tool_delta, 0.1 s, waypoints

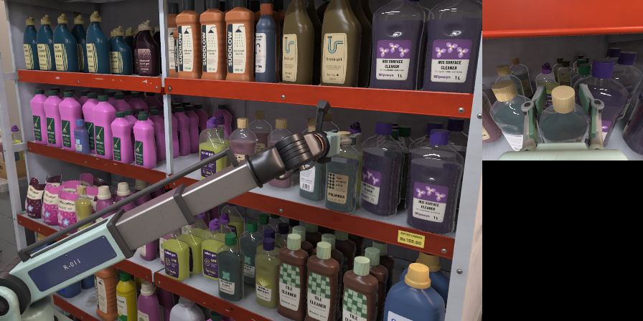R 271 231 1132, 67 0 74, 74 0 -67, 57. Base. Camera 1530, 0 25 97, 100 0 0

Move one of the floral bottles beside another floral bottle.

R500500500501500500500 B500500500
